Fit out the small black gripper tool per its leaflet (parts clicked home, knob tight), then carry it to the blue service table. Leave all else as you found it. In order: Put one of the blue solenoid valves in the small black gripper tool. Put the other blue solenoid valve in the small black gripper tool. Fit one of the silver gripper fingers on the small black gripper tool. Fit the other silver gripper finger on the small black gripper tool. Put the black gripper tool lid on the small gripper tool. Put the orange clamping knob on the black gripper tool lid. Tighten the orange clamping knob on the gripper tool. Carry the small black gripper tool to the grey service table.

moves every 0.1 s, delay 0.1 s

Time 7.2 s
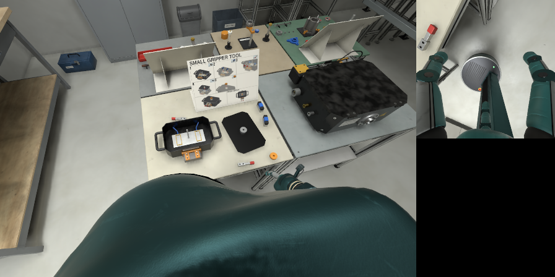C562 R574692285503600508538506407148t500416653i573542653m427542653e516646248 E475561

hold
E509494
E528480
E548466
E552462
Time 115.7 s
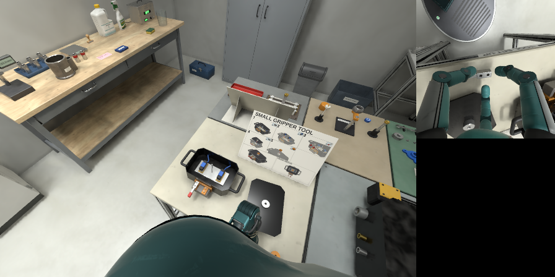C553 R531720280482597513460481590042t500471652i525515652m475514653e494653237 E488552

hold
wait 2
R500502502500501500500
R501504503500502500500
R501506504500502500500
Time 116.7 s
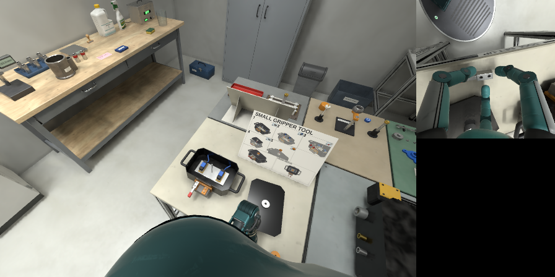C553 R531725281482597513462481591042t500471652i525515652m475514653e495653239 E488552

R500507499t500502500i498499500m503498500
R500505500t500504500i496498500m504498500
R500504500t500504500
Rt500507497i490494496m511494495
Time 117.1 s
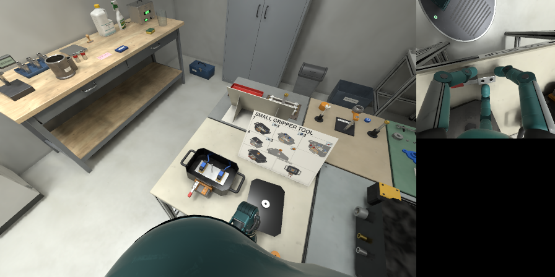C553 R531727281482597513463481591035t500475652i522513652m478513653e496653239 E488552

Rt500517493i478487488m523487487
Rt500519491i475486485m525485484
Rt500523488i473484481m529483479
R500499500t500524486i472484479m534480473
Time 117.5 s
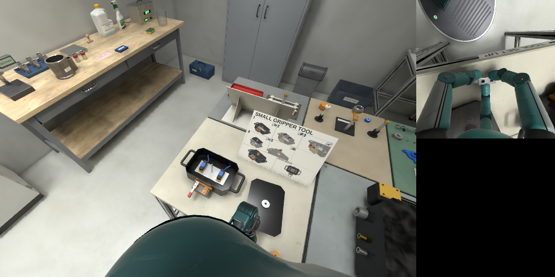C553 R531728281482597513463481591016t500485648i512507648m483510650e496653239 E488552

R500495499i473484478m534480474
R500491499t500517489m535480473
R500487500t500513491i480488482m537479471
R500485500
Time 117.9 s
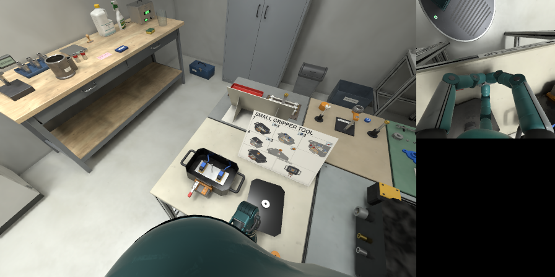C553 R531724281482597513463481591008t500492645i506504645m481511651e495653238 E488552

R500489500
hold
hold
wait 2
R496498502502503500500
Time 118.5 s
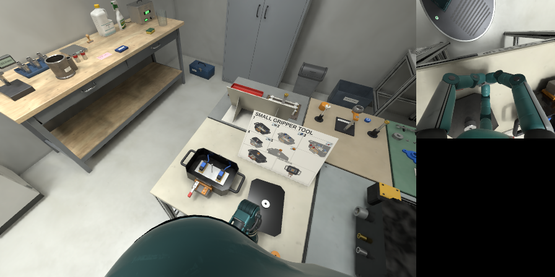C553 R531722281482597513463481591008t500492645i506504645m481511651e495653238 E488552

R492496504504507501500
R488496506506512501500
R485496509508516501500
R483496512509517501500
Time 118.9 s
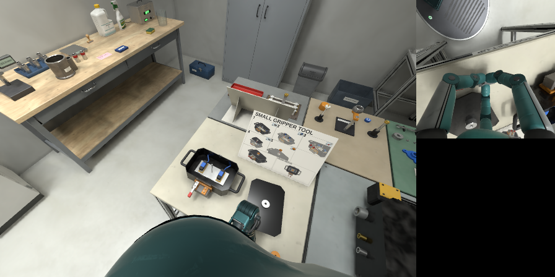C553 R528720284484596522475474593008t500492645i506504645m481511651e492653235 E488552

R483494514509517502500
R482493515508518502500
R482492516508518502500
R482491517508518503500
